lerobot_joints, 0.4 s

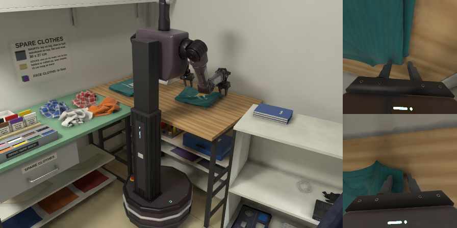R joints 27 -2 -13 66 -7 -70 19, 655 -109 832, 37 6 -93, 3 -100 -6, 41. L joints 26 16 -17 74 -47 -69 75, 613 202 832, 34 3 -94, -23 97 -6, 43. Torso joints 789. Base. Camera -1253 -1132 1661, 70 57 -43, 64 -77 2
{"right_j1.pos": 27.0, "right_j2.pos": -2.3, "right_j3.pos": -12.6, "right_j4.pos": 65.9, "right_j5.pos": -7.3, "right_j6.pos": -70.2, "right_j7.pos": 19.2, "right_grip.pos": 37, "left_j1.pos": 25.9, "left_j2.pos": 16.2, "left_j3.pos": -16.7, "left_j4.pos": 74.0, "left_j5.pos": -47.5, "left_j6.pos": -68.5, "left_j7.pos": 75.1, "left_grip.pos": 39, "t1.pos": 788.6, "forward.pos": 0.0, "left.pos": 0.0, "turn_left.pos": 0.0}

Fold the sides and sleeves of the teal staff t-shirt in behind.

{"right_j1.pos": 27.4, "right_j2.pos": -2.2, "right_j3.pos": -13.1, "right_j4.pos": 62.9, "right_j5.pos": -6.8, "right_j6.pos": -67.6, "right_j7.pos": 19.1, "right_grip.pos": 33, "left_j1.pos": 26.1, "left_j2.pos": 17.1, "left_j3.pos": -19.3, "left_j4.pos": 71.8, "left_j5.pos": -44.2, "left_j6.pos": -65.7, "left_j7.pos": 73.9, "left_grip.pos": 33, "t1.pos": 788.6, "forward.pos": 0.0, "left.pos": 0.0, "turn_left.pos": 0.0}
